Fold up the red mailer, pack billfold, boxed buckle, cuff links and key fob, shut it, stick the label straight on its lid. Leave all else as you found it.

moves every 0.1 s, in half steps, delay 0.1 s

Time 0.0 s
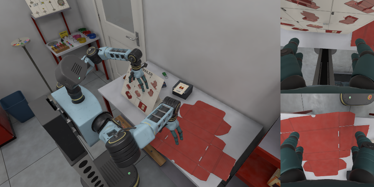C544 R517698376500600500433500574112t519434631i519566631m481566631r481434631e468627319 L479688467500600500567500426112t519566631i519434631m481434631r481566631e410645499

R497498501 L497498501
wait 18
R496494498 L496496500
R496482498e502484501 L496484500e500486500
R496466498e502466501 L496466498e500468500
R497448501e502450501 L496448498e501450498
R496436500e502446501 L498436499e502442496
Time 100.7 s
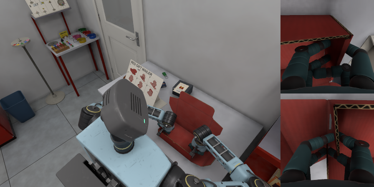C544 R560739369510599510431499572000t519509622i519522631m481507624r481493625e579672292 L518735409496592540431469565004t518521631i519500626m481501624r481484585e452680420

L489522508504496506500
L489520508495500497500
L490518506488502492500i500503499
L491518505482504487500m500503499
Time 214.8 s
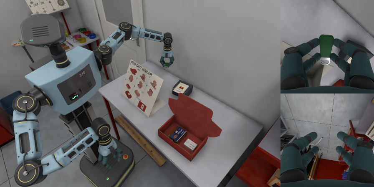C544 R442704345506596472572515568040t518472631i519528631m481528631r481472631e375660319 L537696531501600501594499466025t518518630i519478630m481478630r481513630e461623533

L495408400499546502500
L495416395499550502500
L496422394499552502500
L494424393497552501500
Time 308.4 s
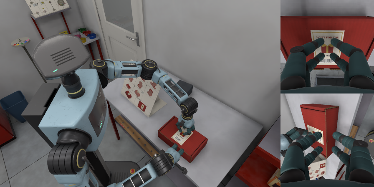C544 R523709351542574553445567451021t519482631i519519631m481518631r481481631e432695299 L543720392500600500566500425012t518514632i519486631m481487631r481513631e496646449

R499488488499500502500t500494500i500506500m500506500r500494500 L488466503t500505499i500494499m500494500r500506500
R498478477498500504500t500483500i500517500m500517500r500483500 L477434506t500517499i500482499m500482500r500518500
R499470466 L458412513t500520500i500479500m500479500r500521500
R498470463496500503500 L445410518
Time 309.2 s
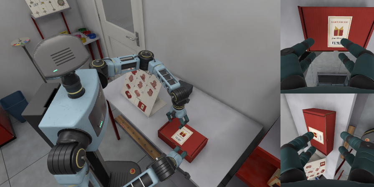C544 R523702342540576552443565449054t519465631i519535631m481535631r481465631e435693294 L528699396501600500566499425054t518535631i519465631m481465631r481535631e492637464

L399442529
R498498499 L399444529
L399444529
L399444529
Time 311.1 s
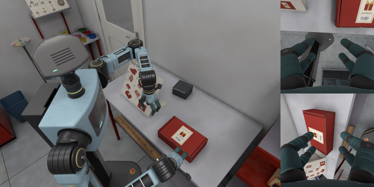C544 R523702341540576551443564449054t519465631i519535631m481535631r481465631e435693294 L495681406500600500566500425054t518535631i519465631m481465631r481535631e480630481

done
